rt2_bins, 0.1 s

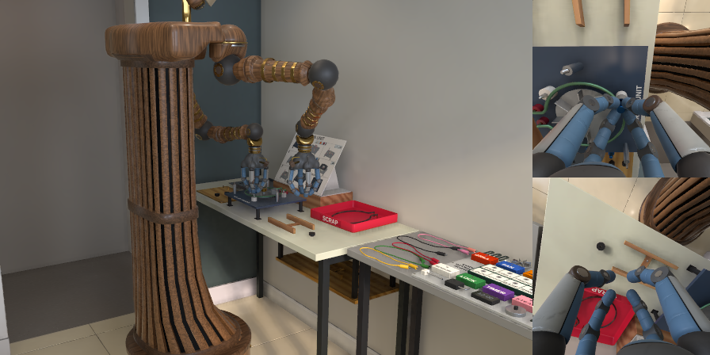R 377 -386 179, 0 0 -100, 43 91 0, 36, tips 0 -28 179, 27 0 178, 0 27 178, -28 0 179. L 367 -36 125, -1 0 -100, -78 -63 0, 10, tips 0 15 179, 16 -1 179, 0 -15 179, -14 0 179. Base. Camera -1233 -2184 789, 60 77 -22, 79 -61 0

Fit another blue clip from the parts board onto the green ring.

0 128 128 128 128 128 128 208 128 128 128 128 128 128 128 128 128 128 128 128 127 128 127 129 127 128 255 128 128 128 128 128 128 128 128 128 128 128 128 128 128 128
